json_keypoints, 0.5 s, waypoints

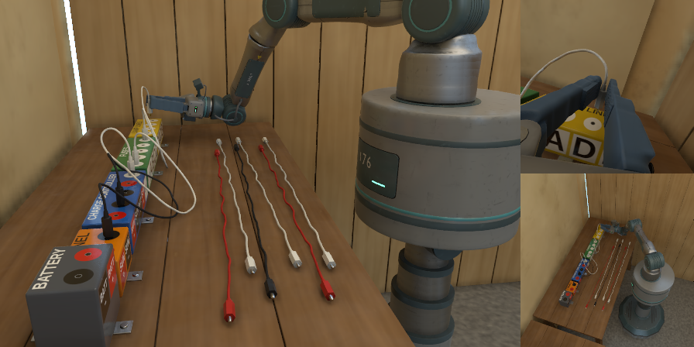R 537 -603 908, 98 -6 16, -6 -100 -1, 11. Base. Camera 670 762 1160, -31 -89 -34, -95 33 0
{"arm": {"points": [419.3, -595.2, 888.2, 538.4, -587.1, 907.7, 536.5, -618.1, 907.4]}, "base": [0.0, 0.0, 0.000]}

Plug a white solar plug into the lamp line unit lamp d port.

{"arm": {"points": [420.2, -594.7, 868.3, 539.0, -592.1, 887.9, 537.7, -612.4, 887.8]}}
